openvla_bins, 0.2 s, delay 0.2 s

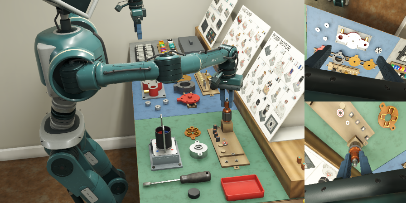R 291 9 1534, 8 89 45, -90 -13 42, 19. L -67 -325 1868, 8 89 45, -15 -43 89, 110. Base. Camera 845, -8 -89 -45

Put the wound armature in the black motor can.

127 118 123 128 128 128 31 128 128 128 128 128 128 255 128 128 128
